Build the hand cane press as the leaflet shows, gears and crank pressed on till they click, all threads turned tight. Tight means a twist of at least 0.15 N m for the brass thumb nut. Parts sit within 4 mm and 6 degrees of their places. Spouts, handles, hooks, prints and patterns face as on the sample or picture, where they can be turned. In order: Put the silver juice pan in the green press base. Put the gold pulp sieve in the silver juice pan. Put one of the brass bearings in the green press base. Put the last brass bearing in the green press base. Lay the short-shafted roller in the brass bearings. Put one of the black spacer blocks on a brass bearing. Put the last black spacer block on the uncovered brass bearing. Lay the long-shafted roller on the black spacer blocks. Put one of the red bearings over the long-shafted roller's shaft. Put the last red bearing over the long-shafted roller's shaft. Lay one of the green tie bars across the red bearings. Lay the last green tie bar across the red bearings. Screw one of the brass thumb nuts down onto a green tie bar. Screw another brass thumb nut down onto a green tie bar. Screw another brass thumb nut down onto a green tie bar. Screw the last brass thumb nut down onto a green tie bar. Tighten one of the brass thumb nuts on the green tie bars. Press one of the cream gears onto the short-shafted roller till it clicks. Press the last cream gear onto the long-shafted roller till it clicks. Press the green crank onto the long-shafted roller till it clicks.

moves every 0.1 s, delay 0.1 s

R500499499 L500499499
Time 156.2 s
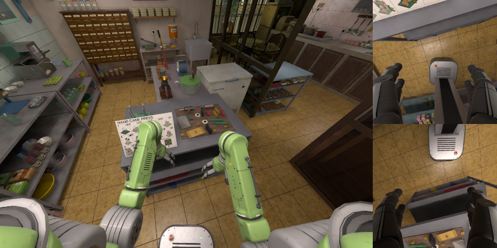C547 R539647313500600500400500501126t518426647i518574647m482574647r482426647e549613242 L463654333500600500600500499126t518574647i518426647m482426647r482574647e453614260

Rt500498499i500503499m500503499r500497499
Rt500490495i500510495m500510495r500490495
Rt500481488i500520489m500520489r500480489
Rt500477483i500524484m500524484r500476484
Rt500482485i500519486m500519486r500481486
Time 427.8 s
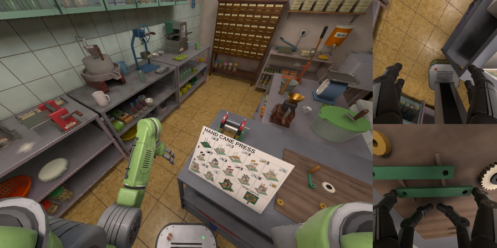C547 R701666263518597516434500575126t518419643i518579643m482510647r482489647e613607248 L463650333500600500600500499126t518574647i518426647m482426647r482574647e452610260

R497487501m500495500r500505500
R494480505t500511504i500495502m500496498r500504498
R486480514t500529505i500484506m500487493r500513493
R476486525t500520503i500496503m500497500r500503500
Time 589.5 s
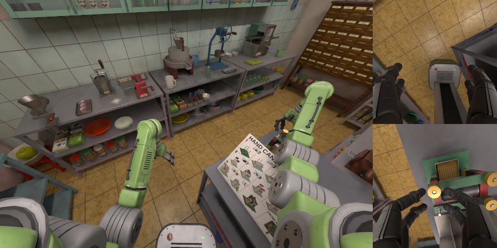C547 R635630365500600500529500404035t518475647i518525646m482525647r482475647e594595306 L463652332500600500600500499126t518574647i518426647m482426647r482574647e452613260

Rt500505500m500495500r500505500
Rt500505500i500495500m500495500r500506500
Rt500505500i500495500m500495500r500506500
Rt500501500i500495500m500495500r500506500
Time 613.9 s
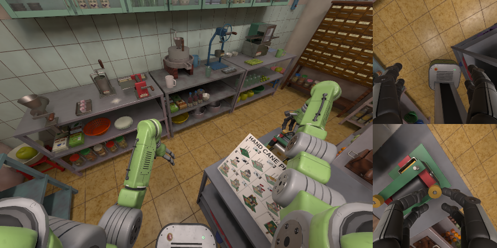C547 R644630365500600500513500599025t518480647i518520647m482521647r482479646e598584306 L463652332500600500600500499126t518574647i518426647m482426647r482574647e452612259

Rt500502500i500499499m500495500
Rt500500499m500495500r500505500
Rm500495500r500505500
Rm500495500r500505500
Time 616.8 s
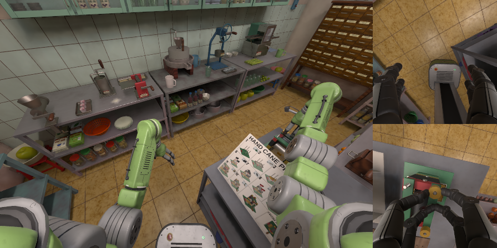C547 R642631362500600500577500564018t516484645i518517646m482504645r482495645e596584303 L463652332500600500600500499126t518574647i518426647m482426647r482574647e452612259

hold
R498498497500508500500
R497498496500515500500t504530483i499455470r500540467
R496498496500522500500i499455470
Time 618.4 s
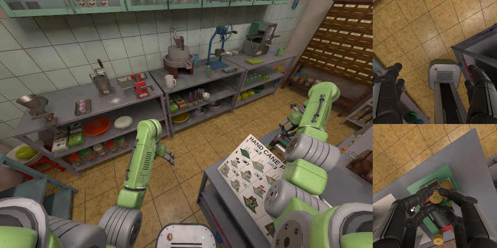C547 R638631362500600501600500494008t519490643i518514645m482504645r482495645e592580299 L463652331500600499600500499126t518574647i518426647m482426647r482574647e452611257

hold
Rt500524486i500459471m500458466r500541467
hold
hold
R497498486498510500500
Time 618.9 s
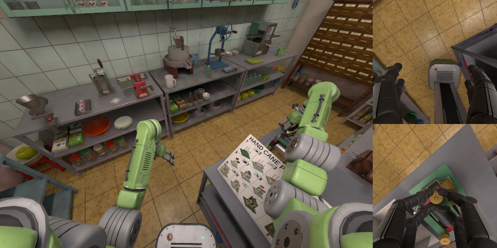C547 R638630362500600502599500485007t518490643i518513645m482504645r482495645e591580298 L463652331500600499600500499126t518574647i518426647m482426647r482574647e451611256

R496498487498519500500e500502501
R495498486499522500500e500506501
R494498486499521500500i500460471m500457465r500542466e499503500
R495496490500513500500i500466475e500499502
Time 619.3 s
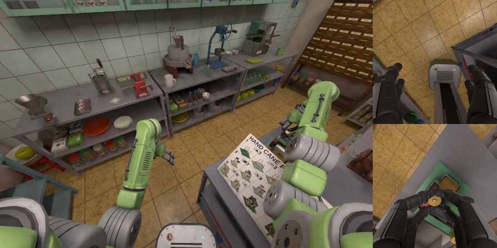C547 R637630362500600501592501462000t519495641i518505643m482504645r482495645e591580298 L463651331500600500600500499126t518574647i518426647m482426647r482574647e451611256

R498496493499505500500t499521487e502498503
Rr500543466
hold
hold
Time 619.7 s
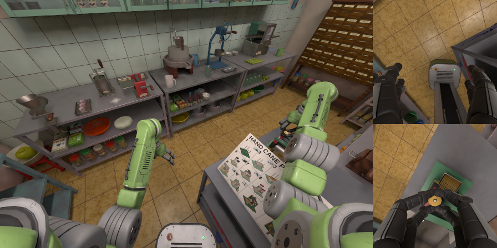C547 R637630362499600500589501454000t519494642i518505643m482504645r482495645e591580299 L463651331500600500600500499126t518574647i518426647m482426647r482574647e452611258

R499497494t500492505i500505504m500499501r500500501
Rt500495505i500502504
Rt500492503i500500502
Rt500499501i500497499m500494498r500506498
Rt500514493i500479488m500475486r500525486
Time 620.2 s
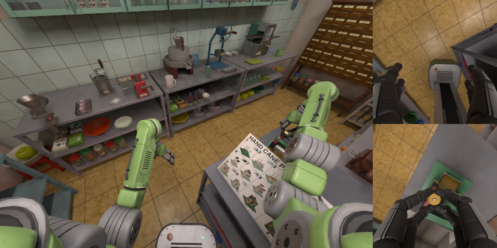C547 R637630362500600501589501454003t519488646i518507647m482507648r482493647e592580300 L463651332500600500600500499126t518574647i518426647m482426647r482574647e452611258

Rt500527485i500465474m500461471r500539471
Rt500530481i500460467m500455462r500545462
Rt499528482i500462469m500456463r500544464
Rt499519488i500473479m500467475r500533475
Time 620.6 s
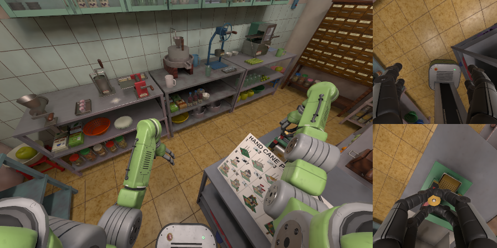C547 R637630362500600500589500454000t519493644i518503644m482505646r482496646e591580300 L463651332500600500600500499126t518574647i518426647m482426647r482574647e452611258

Rt499498498i500498496m500494493r500505494
Rt499482502i500521502m500519500r500481500
Rt499481503i500526503m500522501r500477501
Rt500483503i500527503
Rt500494501i500513501m500510501
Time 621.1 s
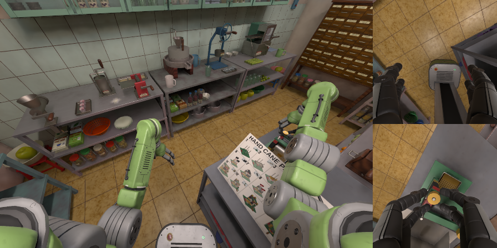C547 R637630362500600500589500454031t518475646i518522646m482521646r482479646e592580300 L463651332500600500600500499126t518574647i518426647m482426647r482574647e452611259

Ri500503500
Ri500498500
R499498500
R498494499i500498500
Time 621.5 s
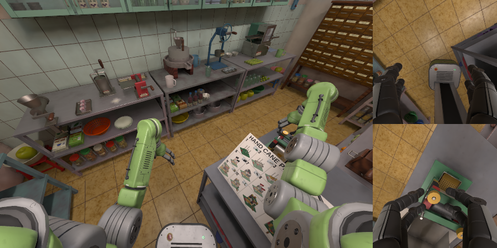C547 R637630362500600500589500454041t518472647i518529647m482527647r482472646e592580301 L463651332500600500600500499126t518574647i518426647m482426647r482574647e452611259

R498491498
R498489498
R499487498
R499486499e501495502 Le500499501
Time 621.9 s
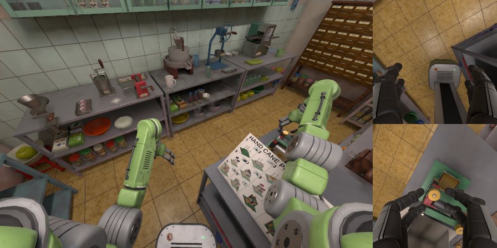C547 R637626362500600500589500454040t518472647i518528647m482527647r482472646e592578301 L463651332500600500600500499126t518574647i518426647m482426647r482574647e452611260

R499487499e501497502
R499490499e501497502
R501493496e501498500
R503495491e502500497
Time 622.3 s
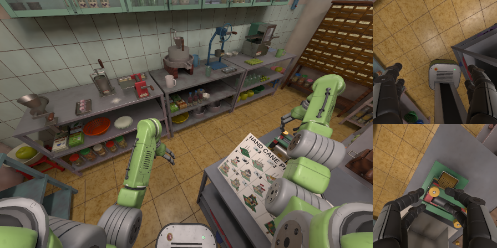C547 R637622362500600500589500454040t518472647i518528647m482527647r482472646e592576301 L463651332500600500600500499126t518574647i518426647m482426647r482574647e452611259

R507495483500499500500e503501491
R511494475500498500500e504502487
R515494465500496500500e505505481
R518496456500493500500e505507476
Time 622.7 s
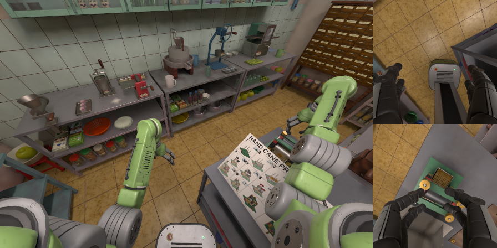C547 R641620354500600500590500456040t518472647i518528647m482527647r482472646e593577297 L463651332500600500600500499126t518574647i518426647m482426647r482574647e452611259

R521500449500487500500
R523503445500482500500
R524505443499479500500
R524507443499476500500e506509472
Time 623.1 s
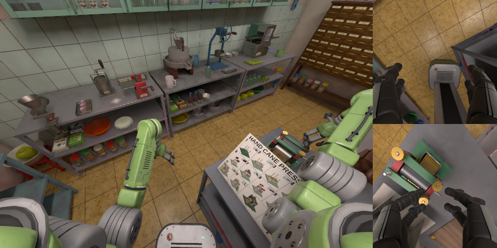C547 R651621332500600501597500476040t518472647i518528647m482527647r482472646e595582285 L463651332500600500600500499126t518574647i518426647m482426647r482574647e452611260

R522509442499475500500e504507471
R519510442499474500500e502508471
R515510441499474500500e500509472
R512511441499474500500e498510472
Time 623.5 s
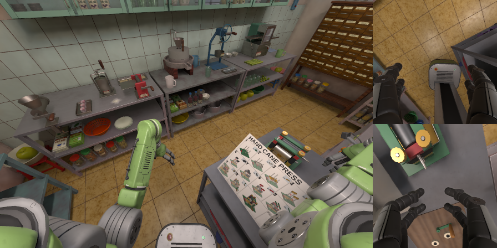C547 R661626308500600501599500514040t518472647i518528647m482527647r482472646e597586272 L463652333500600500600500499126t518574647i518426647m482426647r482574647e452612260

R508513440500473500500e495511472
R503514440500473500500
R497516441499473500500
R492517442499472500500
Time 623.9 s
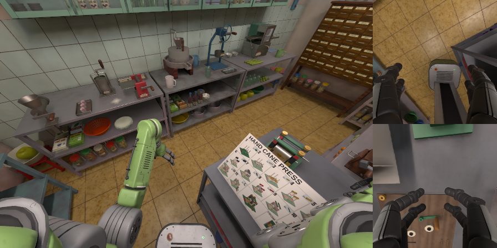C547 R664632282500600501586499551040t518472647i518528647m482527647r482472646e595592260 L463652333500600500600500499126t518574647i518426647m482426647r482574647e452611260

R486519443499472500500
R481520445499472500500
R474521448499472500500
R467522452499472500500
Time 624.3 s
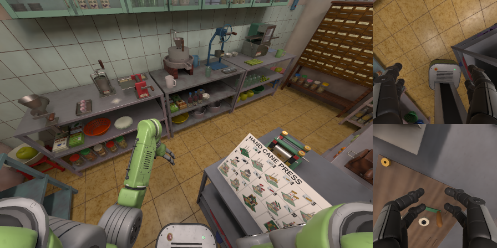C547 R658640258500600501558499582040t518472647i518528647m482527647r482472646e587602249 L463652333500600500600500499126t518574647i518426647m482426647r482574647e452611260

R460522459500471500500
R455521466499471501500
R452519475499473501500
R452516485499475501500e455512499
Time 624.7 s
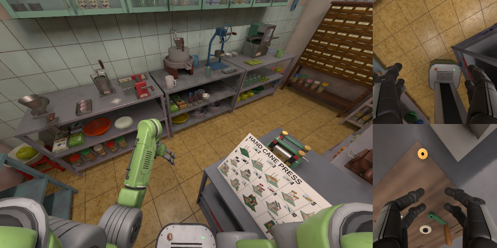C547 R640649242501600501519499598040t518472647i518528647m482527647r482472646e571614243 L463652333500600500600500499126t518574647i518426647m482426647r482574647e452611260

R458511494499479501500e459505501
R466506500500484501500
R477504502500489501500
R486502501500494501500
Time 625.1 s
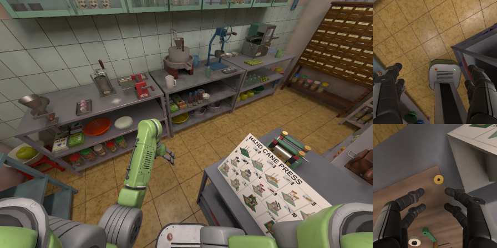C547 R624653239501600501491500600040t518472647i518528647m482527647r482472646e553618243 L463652333500600500600500499126t518574647i518426647m482426647r482574647e453612260

R493501501500497501500
hold
hold
R500500499
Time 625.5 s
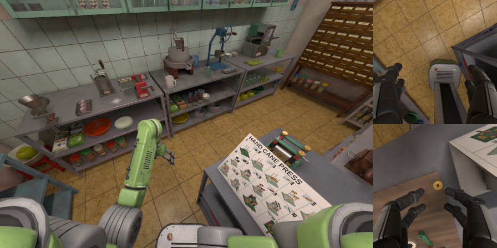C547 R621654240500600500487500599040t518472647i518528647m482527647r482472646e549618244 L463652333500600500600500499126t518574647i518426647m482426647r482574647e453612260

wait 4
R500500500
R501501500
hold
hold
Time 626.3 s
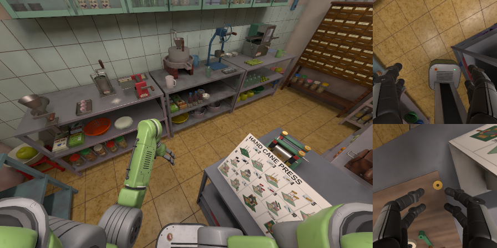C547 R622654240500600500487500599040t518472647i518528647m482527647r482472646e550618244 L463652333500600500600500499126t518574647i518426647m482426647r482574647e453612260

hold
R499504501
R500509503
R501515504
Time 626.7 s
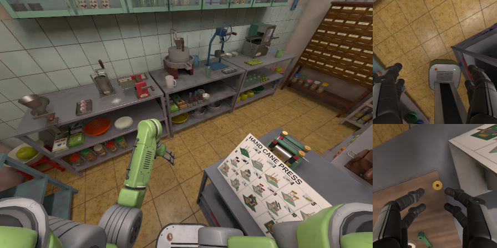C547 R622656240500600500487500599040t518472647i518528647m482527647r482472646e550619244 L463652333500600500600500499126t518574647i518426647m482426647r482574647e453612260

R501520504e496509500
R500522503500501499500e494506500
R499520501
R499514500
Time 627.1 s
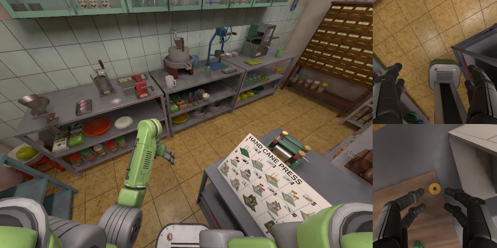C547 R622663242500600500487500599040t518472647i518528647m482527647r482472646e549622244 L463652333500600500600500499126t518574647i518426647m482426647r482574647e452611260

R500510500500500500500
hold
hold
hold
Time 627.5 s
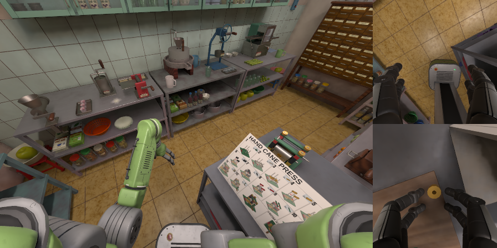C547 R622668242500600500488500599040t518472647i518528647m482527647r482472646e548625244 L463651333500600500600500499126t518574647i518426647m482426647r482574647e453611260

R499500499
Rt500503500i500497500m500497500r500503500
Rt500506500i500495500m500495500r500505500
Ri500495500m500495500
Rt500506500i500495500m500495500r500505500
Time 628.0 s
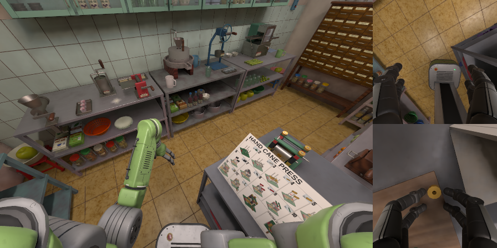C547 R622668242500600500488500599032t518476647i518524647m482524647r482475646e548625244 L463651333500600500600500499126t518574647i518426647m482426647r482574647e453611260

Rt500506500i500495500m500495500r500505500
Rt500506500i500495500m500495500r500505500
Rt500506500i500495500m500495500r500505500
Rt500500499i500500499m500495500r500505500
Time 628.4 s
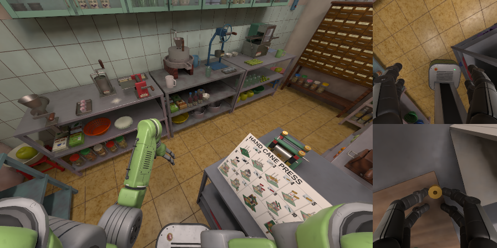C547 R622668242500600500488500599023t518482647i518520647m482519647r482480646e548625244 L463651333500600500600500499126t518574647i518426647m482426647r482574647e453611260

Ri500500499m500495500r500505500
Rm500495500r500505500
Rm500495500r500505500
Rm500495500r500505500
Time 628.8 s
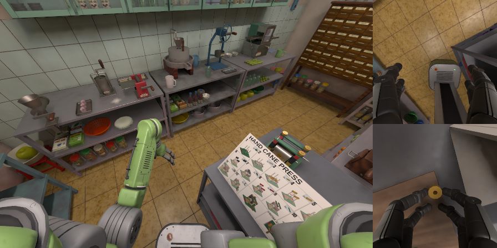C547 R622668242500600500488500599024t518481646i518521647m482513647r482487647e548625244 L463651333500600500600500499126t518574647i518426647m482426647r482574647e453611260

Rm500494500r500505500
Rm500494500r500505500
Rm500495500r500505500
Rt500503499i500495499m500495498r500505498
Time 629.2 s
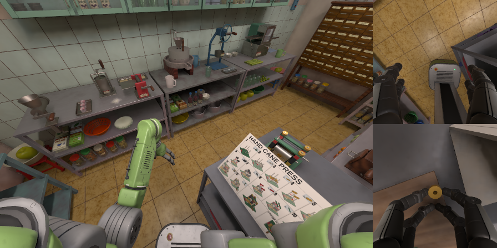C547 R622668242500600500488500599024t518481646i518521647m482507647r482492647e548625244 L463651333500600500600500499126t518574647i518426647m482426647r482574647e453611260

Rt500510497i500485495m500487493r500513493
Rt500516494i500477491m500479487r500521488
R500498499t500516493i500477490m500478486r500522487
R500495499t500517493i500476490m500477487r500522487
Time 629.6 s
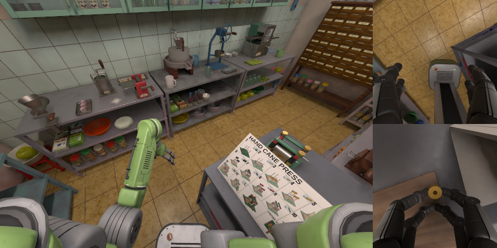C547 R622668242500600500488500599020t518483646i518519646m482505646r482494646e548625244 L463651333500600500600500499126t518574647i518426647m482426647r482574647e453611260

R500490500500499500500
R503482502500495500500
R507476504500490500500
R516476509500479500500
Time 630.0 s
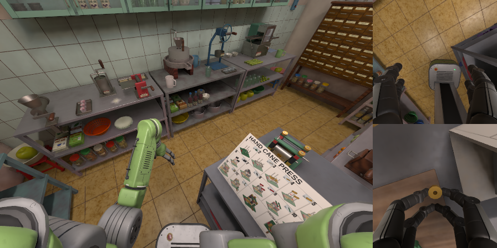C547 R623662243500600500482500598019t518483646i518519646m482505646r482495646e549622244 L463651333500600500600500499126t518574647i518426647m482426647r482574647e453611260

R525479514500468500500
R527483517500462500500
R524485517500461500500e527491503
R519487517500461500500e522491504
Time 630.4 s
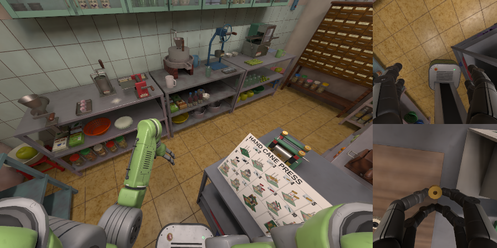C547 R633654249500600500439500579019t518483646i518519646m482505646r482495646e560618244 L463651333500600500600500499126t518574647i518426647m482426647r482574647e452611260

R515489517501461500500e518493505
R510491519501461499500e512494505 Le500501500
R505492522500461499500
R500494526500462499500
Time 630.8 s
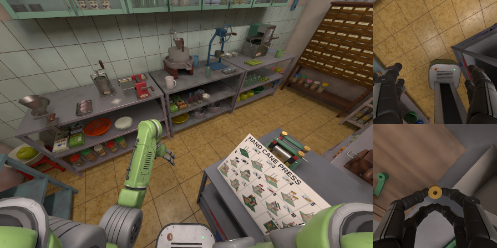C547 R639651258500600500405500532019t518483646i518519646m482505646r482495646e568615246 L463653333500600500600500499126t518574647i518426647m482426647r482574647e452612260

R494496531500462500500
R487498538500462500500
R482499544501464500500
R477499550501467500500
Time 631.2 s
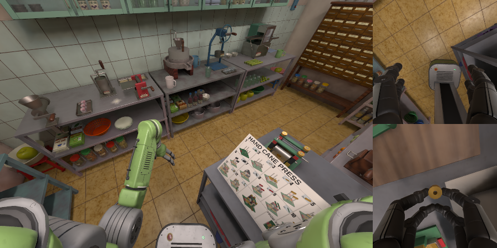C547 R636650273500600499403500476019t518483646i518519646m482505646r482495646e568615249 L463653333500600500600500499126t518574647i518426647m482426647r482574647e452612260

R475498553501471500500
R474497555501475500500
R474496555500478500500
R474494555500480500500
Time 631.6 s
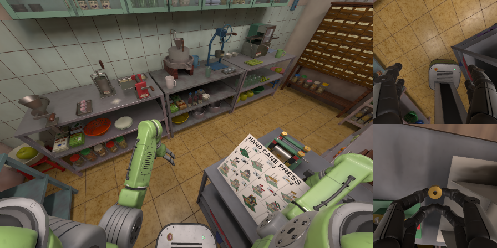C547 R626649296500600499422500438019t518483646i518519646m482505646r482495646e566615255 L463653333500600500600500499126t518574647i518426647m482426647r482574647e453612260

R475493555501482500500
R477491555501483501500
R478488555501483501500
R480484556501482500500
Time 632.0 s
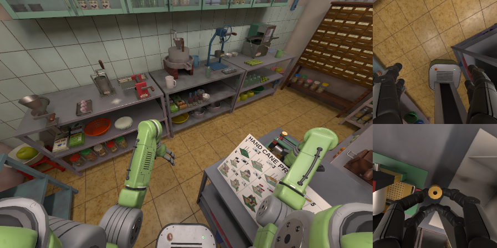C547 R616647317500600499439499420019t518483646i518519646m482505646r482495646e568612264 L463653333500600500600500499126t518574647i518426647m482426647r482574647e453612260

R483482555501482500500
R487477555501480500500
R493473553502476500500
R503469545502472500500
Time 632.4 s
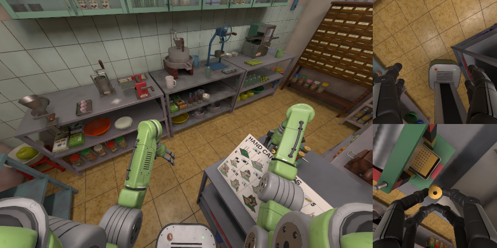C547 R608638344500600499469499405019t518483646i518519646m482505646r482495646e571604280 L463653333500600500600500499126t518574647i518426647m482426647r482574647e452612260

R513468534501471500500
R521472520501473500500
R524478508501477500500
R519486501502484499500
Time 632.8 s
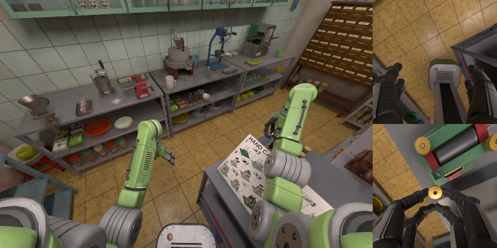C547 R613628357500600499506499400019t518483646i518519646m482505646r482495646e578592294 L463653332500600500600500499126t518574647i518426647m482426647r482574647e452612259

R512491498501490499500
hold
R501497499501499500500
hold
